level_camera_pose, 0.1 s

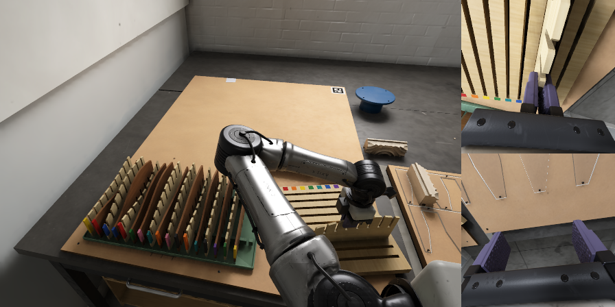R 804 536 358, 0 100 0, 98 0 -20, 94. L 336 641 461, 3 100 0, 6 0 -100, 6. Camera 756, 0 64 77, 100 1 0
R701634340500600500598500480094 L584660365503600500506500400006

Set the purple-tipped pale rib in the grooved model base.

L585662365501600500506500400000
